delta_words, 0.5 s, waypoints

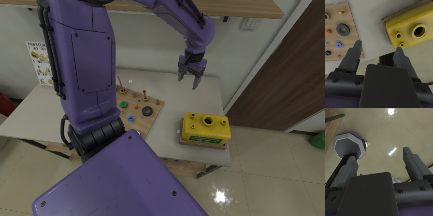R 652 282 -250, 0 100 0, 67 0 -74, 94. L 111 416 419, 0 100 0, 75 0 -66, 67. Base. Head 48 56. Camera 747, 0 83 56, 100 0 0

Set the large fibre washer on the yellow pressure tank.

R left 1 near 1 L left 182 down 44 away 20 ccw 23 B500500500
